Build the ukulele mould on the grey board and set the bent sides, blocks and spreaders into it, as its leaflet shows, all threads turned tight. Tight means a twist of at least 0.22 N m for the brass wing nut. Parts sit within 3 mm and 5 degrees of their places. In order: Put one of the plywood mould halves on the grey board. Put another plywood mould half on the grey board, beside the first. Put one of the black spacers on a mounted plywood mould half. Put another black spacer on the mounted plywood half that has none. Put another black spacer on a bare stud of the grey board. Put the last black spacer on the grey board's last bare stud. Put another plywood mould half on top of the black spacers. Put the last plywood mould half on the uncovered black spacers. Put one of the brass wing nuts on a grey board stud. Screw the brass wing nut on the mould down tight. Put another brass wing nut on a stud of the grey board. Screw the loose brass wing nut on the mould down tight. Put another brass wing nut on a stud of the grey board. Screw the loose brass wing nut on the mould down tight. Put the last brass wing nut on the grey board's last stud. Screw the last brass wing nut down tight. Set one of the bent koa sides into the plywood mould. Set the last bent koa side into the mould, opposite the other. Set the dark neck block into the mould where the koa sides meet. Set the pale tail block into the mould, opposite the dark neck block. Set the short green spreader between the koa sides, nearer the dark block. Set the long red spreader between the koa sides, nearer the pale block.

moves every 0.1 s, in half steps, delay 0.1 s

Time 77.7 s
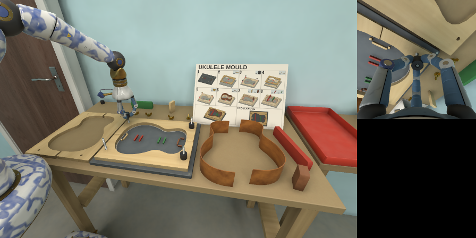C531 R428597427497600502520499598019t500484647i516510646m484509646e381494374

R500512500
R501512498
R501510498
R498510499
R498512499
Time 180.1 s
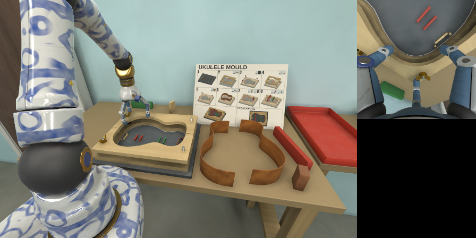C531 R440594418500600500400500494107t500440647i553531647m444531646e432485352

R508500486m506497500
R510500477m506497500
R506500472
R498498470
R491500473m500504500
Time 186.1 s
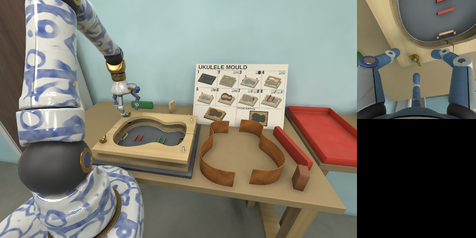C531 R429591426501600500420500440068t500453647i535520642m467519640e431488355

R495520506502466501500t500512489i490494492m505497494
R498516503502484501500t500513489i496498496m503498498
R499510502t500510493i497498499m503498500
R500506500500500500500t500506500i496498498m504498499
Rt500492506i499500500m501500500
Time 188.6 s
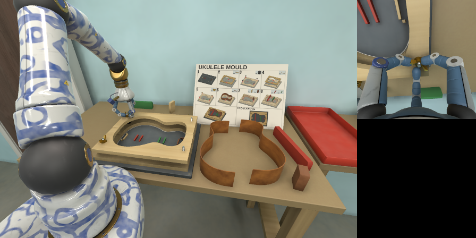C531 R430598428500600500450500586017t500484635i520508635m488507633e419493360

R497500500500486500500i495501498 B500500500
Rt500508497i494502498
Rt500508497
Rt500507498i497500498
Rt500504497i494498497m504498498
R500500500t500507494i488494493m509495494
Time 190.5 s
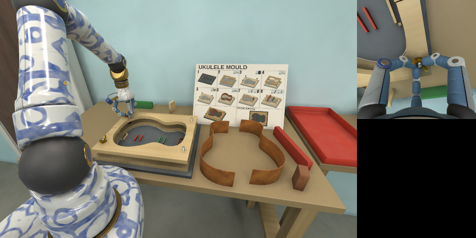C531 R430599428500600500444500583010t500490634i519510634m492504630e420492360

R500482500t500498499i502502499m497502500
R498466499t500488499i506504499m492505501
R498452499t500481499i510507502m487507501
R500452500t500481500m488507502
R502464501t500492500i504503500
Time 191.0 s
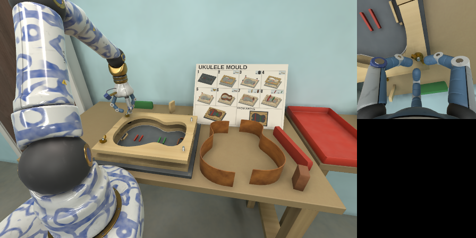C531 R430591428500600500445500583034t500475633i526515634m482510631e421489356

R500480500t500499500i500500498m496503501
Rt500503500i497498498
Ri496498499
Rm499500500
R503500500
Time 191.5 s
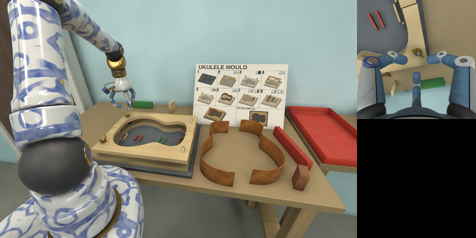C531 R430587428500600500445500583041t500472633i526515633m477514632e421489355

R515498504i499499500
R531498512500498500500
R560506521500496500500
R584516529500496500500
R600528534500496500500
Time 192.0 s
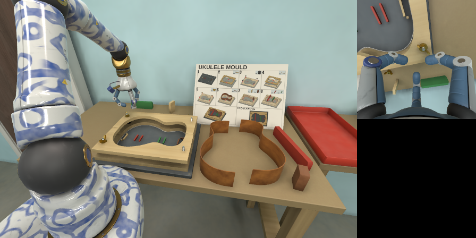C531 R436587430500600500443500582040t500472633i524514633m476514632e424490358

R606536536500494500500
R608540537503494500500
R608540537503494500500e549550548
R604540535501494498500
R596538533501496498500
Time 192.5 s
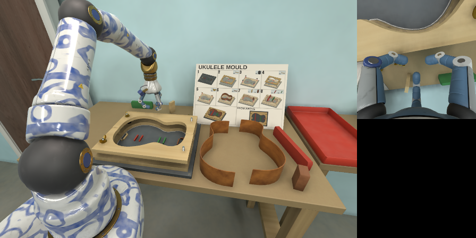C531 R463596440499600500440500580040t500472633i524514633m476514632e436501371

R573528526503496500500
R548518517
R522508507
R508502503
hold
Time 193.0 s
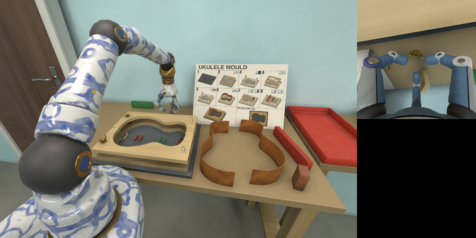C531 R480603445499600500437500578040t500472633i524514633m476514632e446511377

R500500500
hold
R500506500500502500500
R500516500500504500500
R502528501500506500500
R500536503500508500500
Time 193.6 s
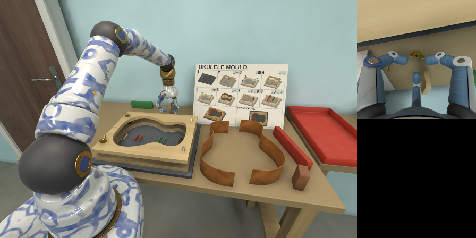C531 R480605445500600500439500579040t500472633i524514633m476514632e446512378

R500540500500506500500
R500540500500504500500
R500532500
R500526500
R500516500
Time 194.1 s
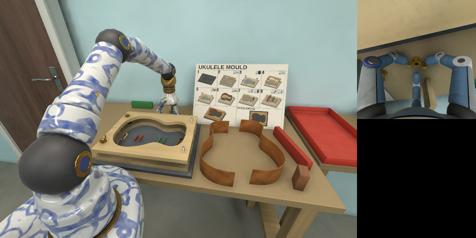C531 R480615446500600500442500581040t500472633i524514633m476514632e447516380

R500508500
R500504500
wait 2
R500502500t500505500i496498500m504498500
hold
Ri496498500
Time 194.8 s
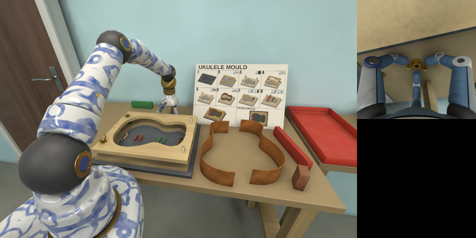C531 R480616446500600500442500581034t500476632i522512632m478513632e447517381

R498500499t500503500i496498500m504498500
Ri496498500m504498500
R500500500t500503500i496498500
Rt500503500i496498500m504498500
Rt500503500i496498500m504498500
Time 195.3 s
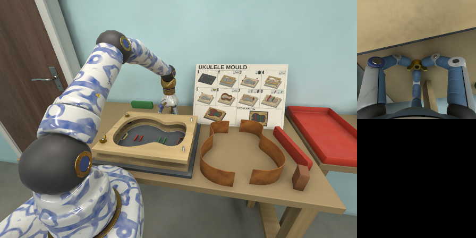C531 R480616446500600500442500581024t500479632i517510632m483510632e447517381

Rt500504500i496498500m504498500
Rt500504500i496498500m504498500
Rt500504500i501500500m499500500
Rt500504500
Rt500504500i500501500
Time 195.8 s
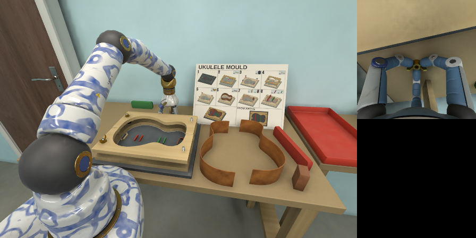C531 R480616446500600500442500581018t500484633i515508633m485509633e447517381

Rt500501499i496498498m504497498
Rt500502498i492495496m508495496
Rt500504496i489493493m511494493
Ri489495494
Rm511495494
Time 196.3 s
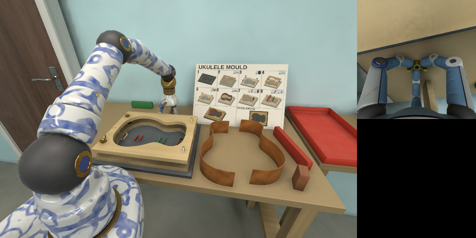C531 R480616446500600500442500581017t500484633i515507633m484508633e447517381

R501498498
R501488498i489496493
R501474498
R504450495
R510432487500498500500
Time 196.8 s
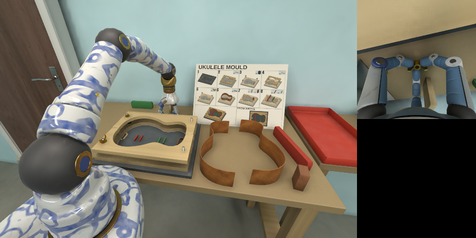C531 R481613445500600500442500581017t500485632i515508633m485508633e447516380

R524430465500496500500
R540438445497492500500e506448462
R556450424497488500500e515448458
R565462412497488500500e523450454
R570468405496488502500e528454451
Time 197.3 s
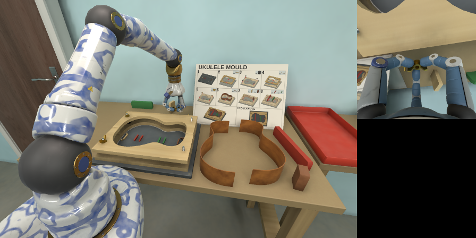C531 R490597432500600500437500577017t500485632i515507633m485508633e449503371

R569472407496486502500e528462454
R559484420497488500500i488497493
R547496435497490500500
R529504462
R513508483
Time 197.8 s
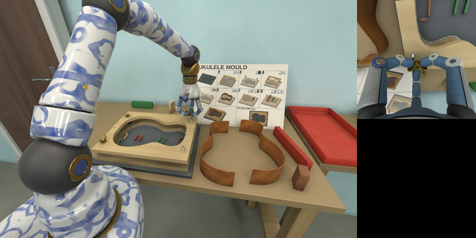C531 R506593411499600498429500570017t500485632i515508633m484508633e456494360

R504506495
Rm512496492
R500500500
hold
hold
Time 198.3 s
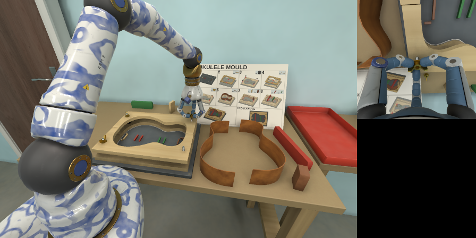C531 R506594411499600498429501570017t500485632i515508633m485509633e456494360

hold
R500500500502500501500
R500502500
R498504499503500502500
R498506499505500504500
R500506497505500504500
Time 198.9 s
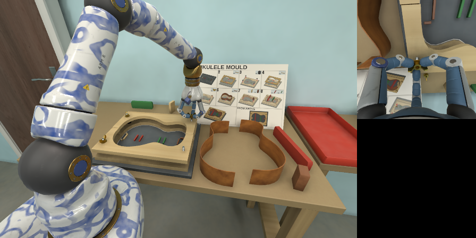C531 R506594411498600499429500570017t500485632i515508633m485509633e457494360

R501506498t500504498i487497492
R500506500
R500506500
R500506500
R500508500
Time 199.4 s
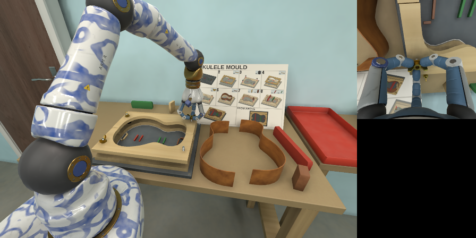C531 R506596411497600501429497570017t500485632i515508633m485509633e458494360

R500508500
R500510500
R500508500
R500506500
hold
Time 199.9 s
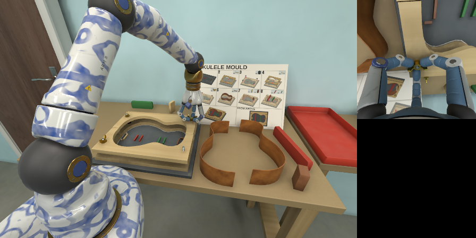C531 R506598411497600501429497570017t500485633i515508633m485509633e458495360

R500500500
hold
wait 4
R498500499500506500500
R498500499500544500500
R498500499500588500500
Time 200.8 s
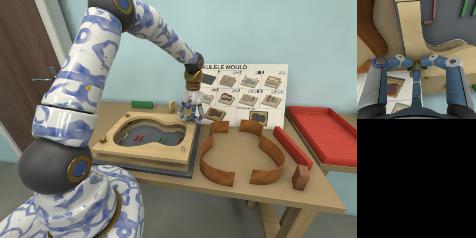C531 R506598411497600501432497574017t500485633i515508633m485509633e458495360

R497500500500610500500
R497500500500614500500
R499500502500614500500
R499500502500614500500e466510522
R500500503500614500500
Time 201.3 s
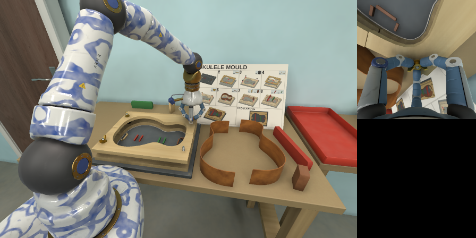C531 R506598411499600504524497597017t500485633i515508633m485509633e453495363

R500500503500614500500
R500500503500614500500
R500500503500614500500
R502498504500614500500e465526526
R503498502498614499500
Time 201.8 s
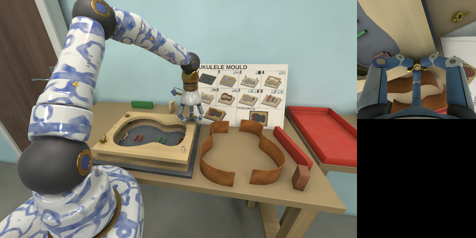C531 R505598411502600503596497529017t500484633i515508633m485509633e444499368

R503498502500614497500
R503498502501614498500
R504498501501614498500
R504498501500608500500t500504498i487498492e480534525
R504498501500568500500
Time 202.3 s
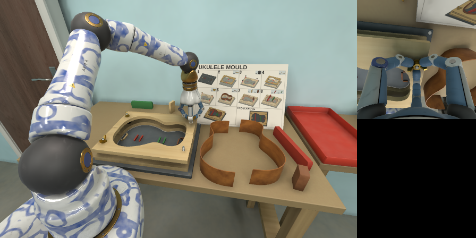C531 R505599411503600500575497434017t500484633i514508633m485509633e437506375

R504498501500526500500
hold
hold
R500500500500500500500
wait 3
R503498500t500503498i490497493m510495494
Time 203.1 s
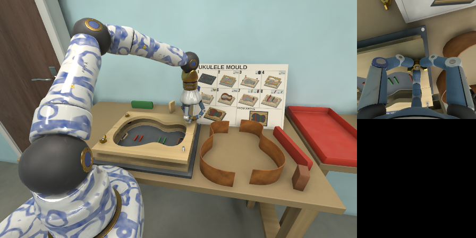C531 R505599411502600499559498419017t500485633i514508633m485509633e435509377

R504498498501498498500t500501499i495499497m504498497
R503492500t500499500i501500500m500501500
R503482500498498499500t500499500i501501500m499501500
R502470497497484500500t500498500i502502500m498501500
R501466496499466502500t500497500i503502500m497501500
R500472493499438502500t500495500i504503500m496502500
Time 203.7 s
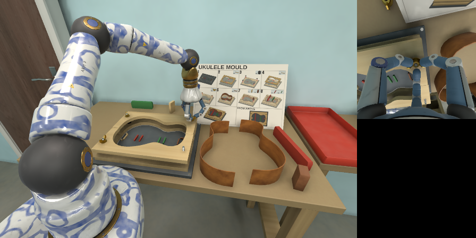C531 R506595411503600499563497422019t500483633i515508633m484510633e435508376

R500482490499412502500t500490500i508505500m492505500
R500490487498396503500t500486501i512507501m488507502e518470476
R500494487496388502500t500485506i515509508m485508509
R500498487496386502500t500484512i513508512m487507511
R500498487498386503500t500484512i517510512m488507509
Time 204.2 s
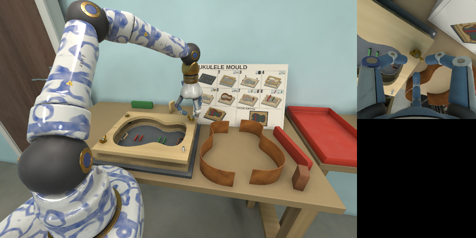C531 R506591409503600499599497489047t500468635i527515635m472516636e439500370

R503496487498386503500t500483507i516509507m484509506
R501496488498386503500t500481503i516509503m483510503
R501496488499386502500m488507501e521482473
R500496487499386502500m494504500
R500496487499386502500
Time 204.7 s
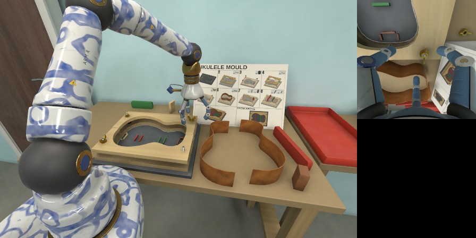C531 R506590405502600500552499586102t500440647i551529647m449529647e447492360

R500496487499386502500
R500498487499386502500
R500498487499386502500
R500496487499390502500e519490479
R501496488499398502500e515490481
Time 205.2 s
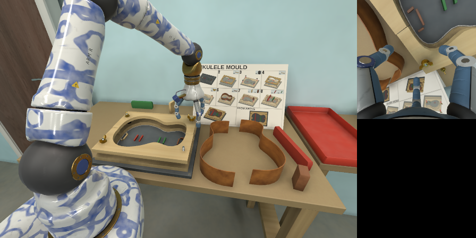C531 R506589402501600500462500592104t500439647i552530647m448530647e452489354

R499498492499422502500e513494487
R499498494502450501500
R500498497502476501500
R501498498500492500500
hold
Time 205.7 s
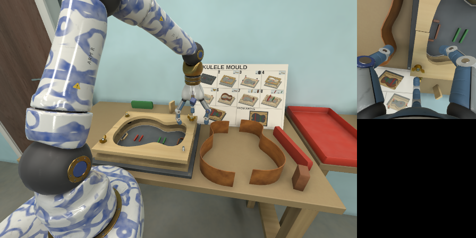C531 R506589400500600501416500554104t500439647i552530647m448530647e455487350

hold
R503512500
R504522498500500500500
R504522498
R502516497
